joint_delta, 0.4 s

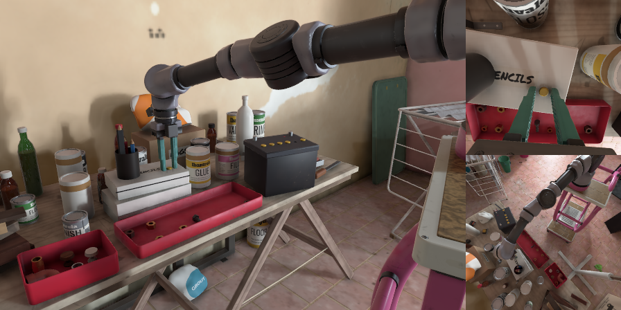R joints 18 97 57 19 144 -87 45, 1012 -242 118, 0 0 -100, -35 -94 0, 26. Camera 325 487 502, 50 -80 -34, -84 -54 0

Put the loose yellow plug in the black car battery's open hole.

R501499498505497504502495
